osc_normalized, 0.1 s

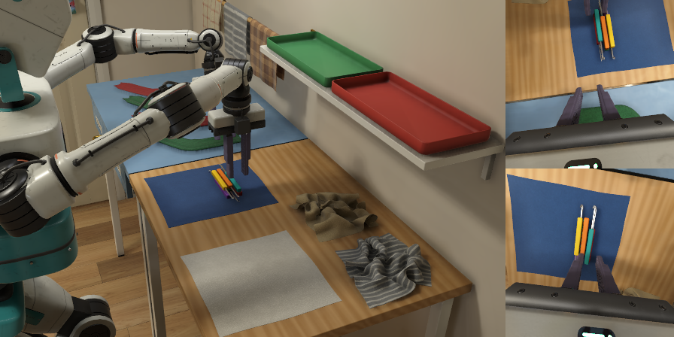R 543 7 841, 0 0 -100, 100 0 0, 28. L 584 205 843, 0 -36 -93, -100 0 0, 34. Base. Camera 96 -1138 1554, 34 80 -50, 92 -39 0

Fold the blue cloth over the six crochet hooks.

[0.048, -0.074, -0.006, 0.004, 0.003, 0.000, 0.56, 0.004, -0.044, -0.013, 0.086, 0.003, 0.000, 0.47, 0.000, 0.000, 0.000]
